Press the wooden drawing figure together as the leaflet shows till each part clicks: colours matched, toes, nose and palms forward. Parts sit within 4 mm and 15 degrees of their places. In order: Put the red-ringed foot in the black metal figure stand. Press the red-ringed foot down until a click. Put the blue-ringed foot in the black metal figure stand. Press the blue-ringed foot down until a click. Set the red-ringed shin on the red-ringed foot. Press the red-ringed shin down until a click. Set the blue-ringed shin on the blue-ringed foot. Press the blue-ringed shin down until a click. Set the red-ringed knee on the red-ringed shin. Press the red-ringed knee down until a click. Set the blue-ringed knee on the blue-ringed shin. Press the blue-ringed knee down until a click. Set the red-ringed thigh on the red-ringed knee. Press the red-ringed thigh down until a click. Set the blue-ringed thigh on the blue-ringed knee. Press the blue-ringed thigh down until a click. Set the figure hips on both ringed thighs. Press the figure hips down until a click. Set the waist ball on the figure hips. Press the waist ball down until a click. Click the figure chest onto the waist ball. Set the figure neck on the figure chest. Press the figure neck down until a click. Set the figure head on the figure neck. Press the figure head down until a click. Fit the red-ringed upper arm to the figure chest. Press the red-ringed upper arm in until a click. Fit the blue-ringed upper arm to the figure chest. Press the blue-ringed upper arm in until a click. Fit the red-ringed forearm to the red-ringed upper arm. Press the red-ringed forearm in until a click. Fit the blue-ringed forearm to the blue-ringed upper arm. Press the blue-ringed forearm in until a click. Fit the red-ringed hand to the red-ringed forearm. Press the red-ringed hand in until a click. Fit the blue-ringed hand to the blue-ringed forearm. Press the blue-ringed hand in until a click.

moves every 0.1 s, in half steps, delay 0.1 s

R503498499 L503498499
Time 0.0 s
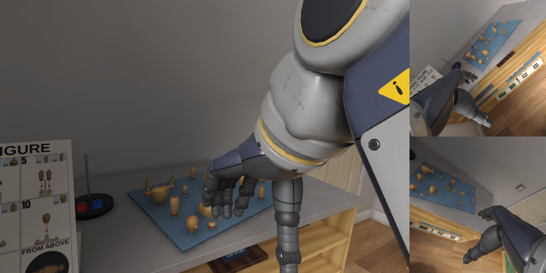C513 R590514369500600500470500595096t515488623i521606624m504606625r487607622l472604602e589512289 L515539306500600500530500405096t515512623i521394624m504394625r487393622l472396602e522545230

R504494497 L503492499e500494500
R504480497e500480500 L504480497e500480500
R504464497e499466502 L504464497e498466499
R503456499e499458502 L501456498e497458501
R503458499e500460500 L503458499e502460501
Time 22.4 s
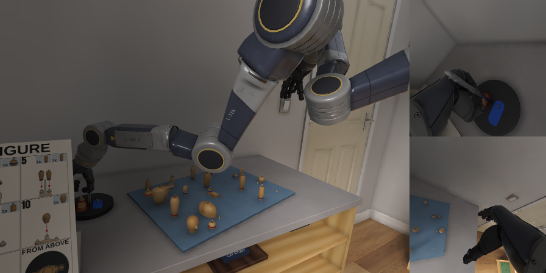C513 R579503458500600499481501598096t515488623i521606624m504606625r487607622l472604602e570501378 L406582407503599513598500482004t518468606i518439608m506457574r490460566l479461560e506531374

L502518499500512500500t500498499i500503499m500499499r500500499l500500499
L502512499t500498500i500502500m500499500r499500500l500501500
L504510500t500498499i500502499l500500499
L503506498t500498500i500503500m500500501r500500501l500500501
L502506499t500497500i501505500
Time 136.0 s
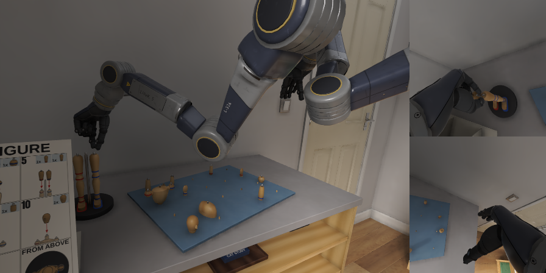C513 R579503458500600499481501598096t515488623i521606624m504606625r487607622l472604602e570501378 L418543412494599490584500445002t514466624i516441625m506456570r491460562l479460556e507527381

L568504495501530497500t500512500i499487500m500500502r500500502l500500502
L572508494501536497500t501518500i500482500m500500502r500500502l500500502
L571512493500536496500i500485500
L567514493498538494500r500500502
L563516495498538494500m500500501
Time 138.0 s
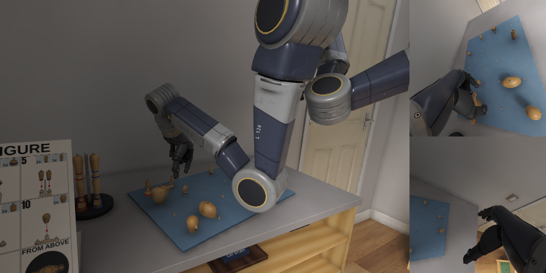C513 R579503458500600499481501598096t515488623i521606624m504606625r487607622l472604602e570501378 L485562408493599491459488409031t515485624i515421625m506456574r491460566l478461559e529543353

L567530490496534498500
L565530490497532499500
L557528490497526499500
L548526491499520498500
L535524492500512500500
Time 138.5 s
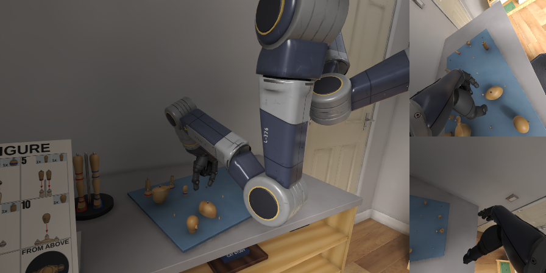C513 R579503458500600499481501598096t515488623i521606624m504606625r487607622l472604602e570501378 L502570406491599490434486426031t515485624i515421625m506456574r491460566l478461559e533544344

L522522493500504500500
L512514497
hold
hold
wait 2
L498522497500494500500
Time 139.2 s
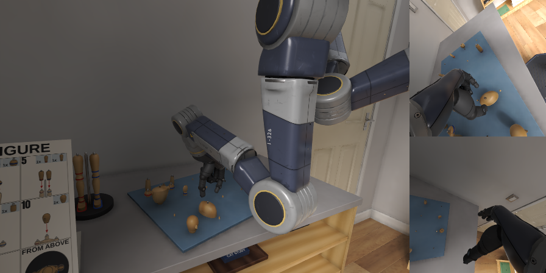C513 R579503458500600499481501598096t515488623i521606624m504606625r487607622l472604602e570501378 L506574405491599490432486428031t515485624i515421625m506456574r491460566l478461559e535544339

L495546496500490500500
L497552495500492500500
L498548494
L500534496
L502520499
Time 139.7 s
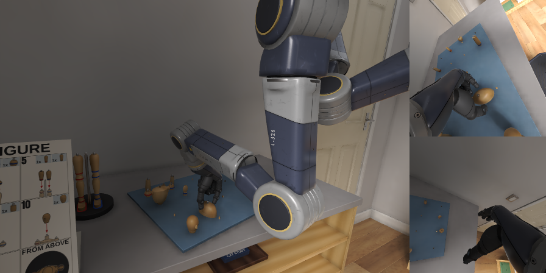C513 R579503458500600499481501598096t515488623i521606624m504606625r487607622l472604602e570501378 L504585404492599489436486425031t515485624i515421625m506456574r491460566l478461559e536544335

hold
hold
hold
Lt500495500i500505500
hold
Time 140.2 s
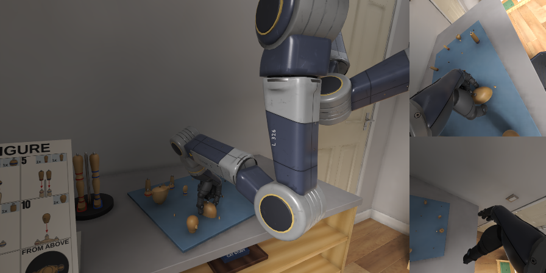C513 R579503458500600499481501598096t515488623i521606624m504606625r487607622l472604602e570501378 L504588404491599489436486425029t515484624i515422625m506456574r491460566l478461559e536544334

Lt500495500i500505500
Lt500496500i500505500
Li500505500
Lt500497500i500505500
Lt499500500i500502500
L501500497t500495499i501505499m500500499r499500499
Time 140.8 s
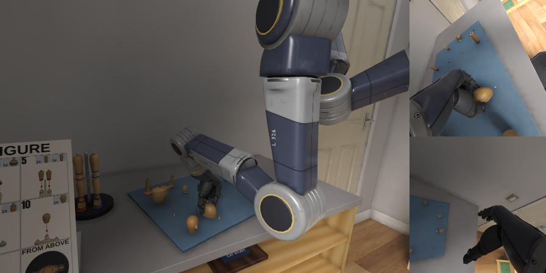C513 R579503458500600499481501598096t515488623i521606624m504606625r487607622l472604602e570501378 L504588404491599489436486425021t515479624i515429626m506456574r491460566l478461559e536544334

Lt500491499i501509498m500500497r500500497l501500497
Lt501489498i501511497r500500497
Lt501488498i501512497m500500497r500500497
Lm500500497r500500497l501499498
Lm500500497r500500497l501499498
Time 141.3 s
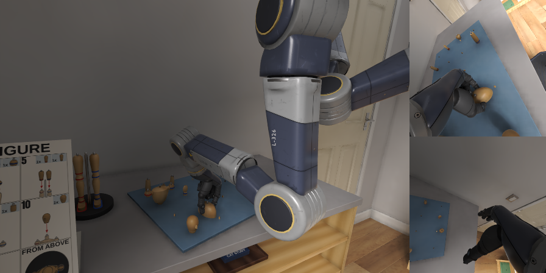C513 R579503458500600499481501598096t515488623i521606624m504606625r487607622l472604602e570501378 L504588404491599489436486425019t515477624i515430625m507456571r490460563l479461556e536544334

Lm500500497r500500497l500500498
Lm500500497r500500497l500500498
hold
Lm500500497r500499498l500499498
L502500499
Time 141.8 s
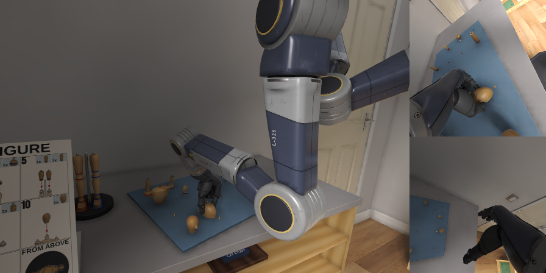C513 R579503458500600499481501598096t515488623i521606624m504606625r487607622l472604602e570501378 L504588404491599489436486425019t515477624i515430625m507456567r491460559l479460553e536544334

hold
Lm500499498r499499499l500499499
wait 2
L501486497t501491498i501509498r500499499
L497472499t501492499i501508499
L488462500500498500500t501493499i501507499r500498499
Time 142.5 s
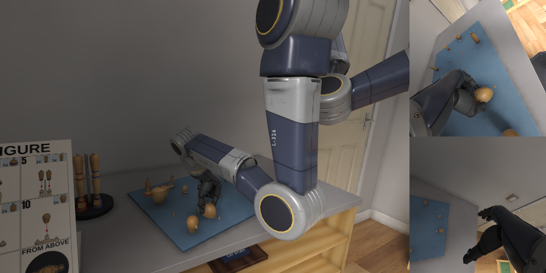C513 R579503458500600499481501598096t515488623i521606624m504606625r487607622l472604602e570501378 L504587404491599489436486425019t515477624i515430625m507455563r490459557l478458551e536544334

L474458500500494500500i501507499m500500501r500499500
L461456501500486500500t500494499i500506499r500500501l500500501
L447454503500480500500m500500502
L436452503500476500500t500495499i501506499r500500502
L428450503498472501500m500500502l501501501
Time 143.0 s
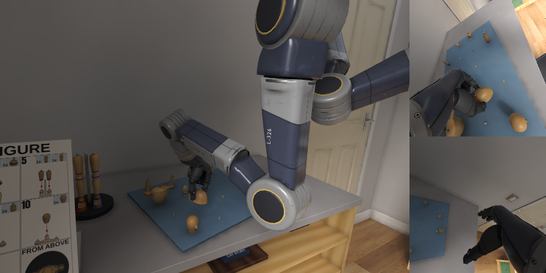C513 R579503458500600499481501598096t515488623i521606624m504606625r487607622l472604602e570501378 L495576405493599489443486419020t515477624i514430626m507455564r490458557l478458552e534544343

L422448504498468501500r500500501
L418446505500464500500m500501501l501501501
L415448504500464500500i500505499r500501501l500500501
L417452503500464500500e455476564
L417452503501462502500m500500501
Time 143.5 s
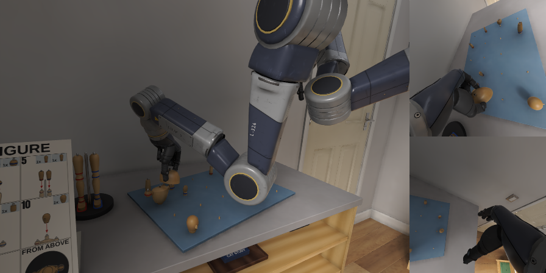C513 R579503458500600499481501598096t515488623i521606624m504606625r487607622l472604602e570501378 L470560406498599487475486404019t515478624i515430626m507456566r490458559l479459553e521540364

L418454505499462503500
L418456505498464501500
L417456503500464500500
L414456502501462502500
L412456504499464503500
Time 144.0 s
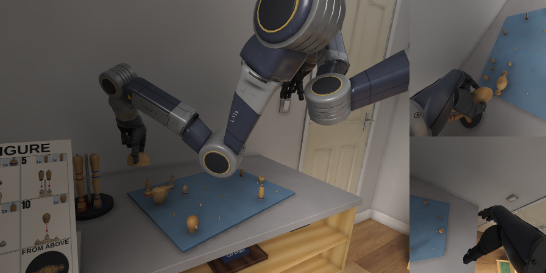C513 R579503458500600499481501598096t515488623i521606624m504606625r487607622l472604602e570501378 L448550408503599486507486401019t515478624i515430626m507456567r490459559l478459554e509532374

L415460504499466503500
L417464503501468502500
L424470503501474502500
L433474502499478503500
L443482503499484503500
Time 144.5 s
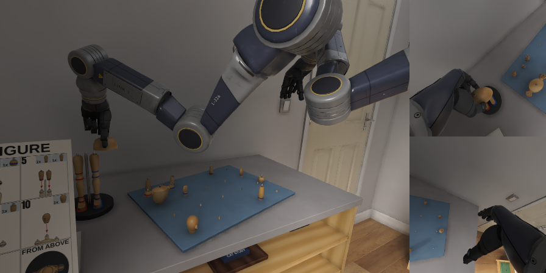C513 R579503458500600499481501598096t515488623i521606624m504606625r487607622l472604602e570501378 L424540409507599488537486408019t515478624i515430626m507456567r490459559l478459554e494520380

L452488502501488502500
L462498500501492502500
L474504500
L487502501
hold
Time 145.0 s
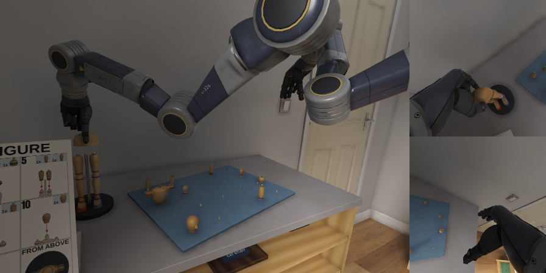C513 R579503458500600499481501598096t515488623i521606624m504606625r487607622l472604602e570501378 L411538410508599488547486413019t515478624i515430626m507456567r490459559l478459554e486513380

L503498498
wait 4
L503496498
hold
hold
hold
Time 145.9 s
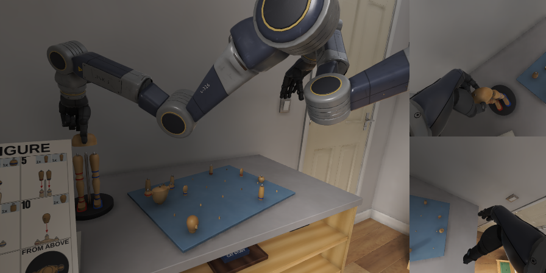C513 R579503458500600499481501598096t515488623i521606624m504606625r487607622l472604602e570501378 L410538410507599488547486413019t515478624i515430626m507456567r490459559l478459554e486513380

L503498498t500491498i502509498
Lt500489498i502512498m500500498r500499498l500500499
Lt500488497i502512497m500500497l500499498
Lt501488498i501512497r500499498
Lm500499498r499499498
Ll500500499
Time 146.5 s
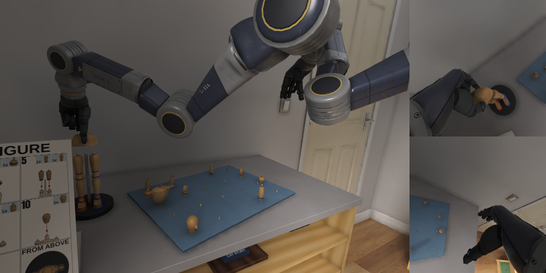C513 R579503458500600499481501598096t515488623i521606624m504606625r487607622l472604602e570501378 L410538410507599488547486413018t515477624i515431625m507456564r490458557l478459552e486513380

L503500498
L505510497504496502500
L504520495506492506500
L504522495505494504500
L503520498
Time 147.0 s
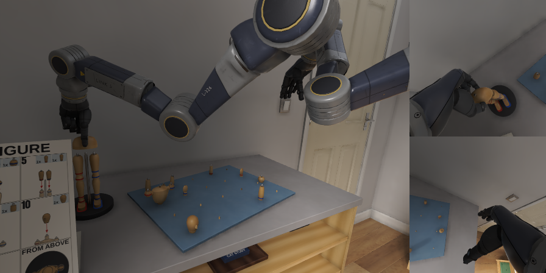C513 R579503458500600499481501598096t515488623i521606624m504606625r487607622l472604602e570501378 L411541410505599491549489414019t515477624i515431625m507455563r489457556l478458551e488515379

L502514499e505500504
L503510498
L504508500
L503508498
hold
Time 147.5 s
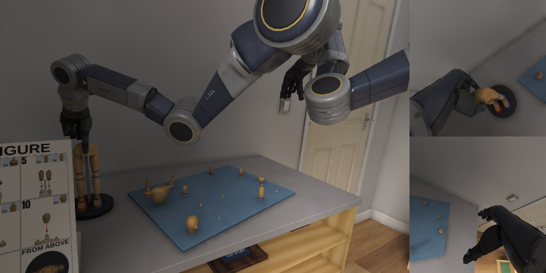C513 R579503458500600499481501598096t515488623i521606624m504606625r487607622l472604602e570501378 L411546410505600492550490414019t515477624i515431625m507455563r489457556l478458551e490517379

L502502496
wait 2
Lt501494499i501506499
Lt500499500i500500501
Lt500502500i500498500
Lt500503500i500498500
Lt500504500i500497499
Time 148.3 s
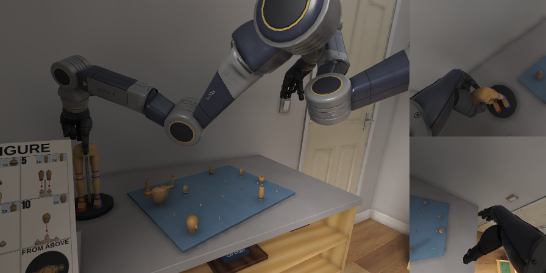C513 R579503458500600499481501598096t515488623i521606624m504606625r487607622l472604602e570501378 L411546410505600492550490414022t515479624i515428626m507455563r489457556l478458551e490517379

Lt500504500i500497500
Lt500502500i500497500m500501503r500501502l500500501
Lm500501506r500500504l500500503
L503480498505500504500t500499500i500500499m500500506r500501504l500501503
L504450495514500508500i500501500m500500506r501503504l501502505
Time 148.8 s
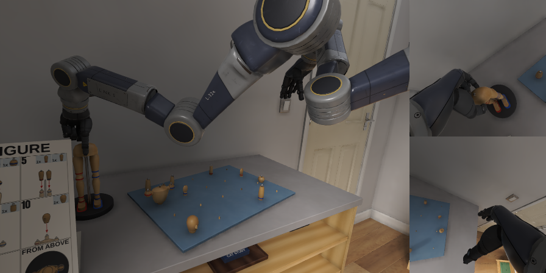C513 R579503458500600499481501598096t515488623i521606624m504606625r487607622l472604602e570501378 L411545410504600493550492414026t515482624i515425625m507456569r490458560l478459554e490517379

L505448492515500509500m500500505r501502504l501501503
L504472495r500502503l500500503
Lr500500502l500500502
Lr500500502
Lt500491500i500509500m500500501r500499502l501501502
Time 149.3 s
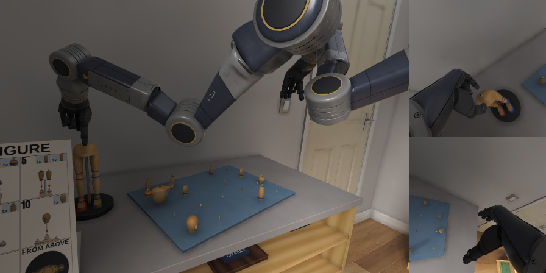C513 R579503458500600499481501598096t515488623i521606624m504606625r487607622l472604602e570501378 L411538409500600500550500414025t515481624i515425626m507456573r490460564l478460558e491518380

Lt500488500i500513500
L503498498t500488500i500513500
Lt500491500i500507500
Lt500497500i500504500
Li500503499
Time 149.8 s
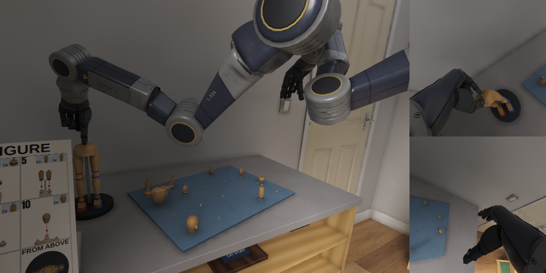C513 R579503458500600499481501598096t515488623i521606624m504606625r487607622l472604602e570501378 L411538409500600500550500414004t515467625i515440626m507456574r490460566l479461560e491518380

Lt501496498i501507498m500500499r500500499l500500499
Lt500498500i500501500m499500500r500500501l501500500
hold
Li500497501r500500501
L503498498
Li500499500
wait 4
L503500498t500494500i500505500
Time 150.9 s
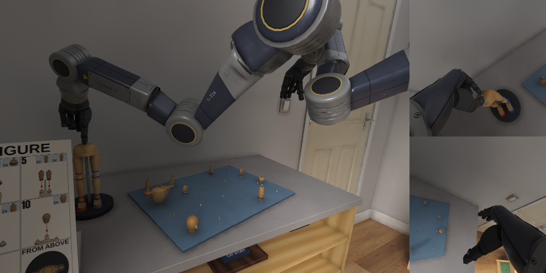C513 R579503458500600499481501598096t515488623i521606624m504606625r487607622l472604602e570501378 L411538410500600500550500414001t515465625i516442626m506456574r490460566l479461560e491518380

L503504498
L502506499t500494500i500506500
L503508498t500497499i500503499
L502516496t501493497i501507497m501500499r500500498l500500499
L503528498t502491496i502509496m501500497r500500497l500500497
